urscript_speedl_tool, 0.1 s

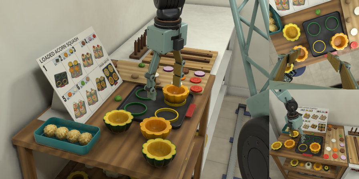R 108 557 1037, 0 100 3, 72 -2 69, 124. Base. Camera 713, 0 48 88, 100 0 0

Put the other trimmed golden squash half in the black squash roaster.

speedl(in_tool([-0.100, -0.198, 0.055, 0.03, -0.07, 0.40]), a=5)
rq_move(75)
set_base([0.000, 0.000, 0.00])
